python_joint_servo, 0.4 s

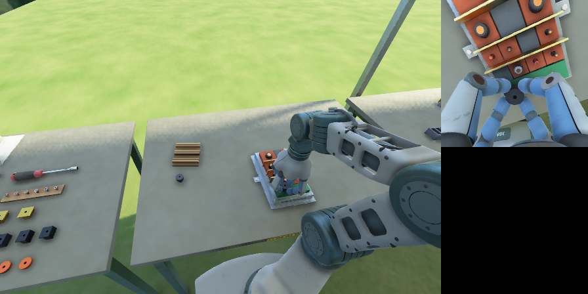R joints 61 -62 -21 140 0 61 160, 347 -142 79, 0 0 -100, -93 -36 0, 25, tips 0 -21 156, 21 0 157, 0 23 157, -22 0 156. Torso joints 527. Base. Camera 19 147 651, 69 -14 -71, -20 -98 0
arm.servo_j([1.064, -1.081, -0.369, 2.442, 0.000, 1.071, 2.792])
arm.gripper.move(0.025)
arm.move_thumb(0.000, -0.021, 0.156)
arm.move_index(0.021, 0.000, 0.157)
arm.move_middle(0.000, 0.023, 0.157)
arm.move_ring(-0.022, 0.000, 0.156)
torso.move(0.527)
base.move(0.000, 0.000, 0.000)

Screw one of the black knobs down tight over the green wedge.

arm.servo_j([1.125, -1.166, -0.331, 2.409, 0.002, 1.065, 1.935])
arm.gripper.move(0.032)
arm.move_thumb(0.000, -0.025, 0.156)
arm.move_index(0.025, 0.000, 0.157)
arm.move_middle(0.000, 0.026, 0.157)
arm.move_ring(-0.025, 0.000, 0.156)
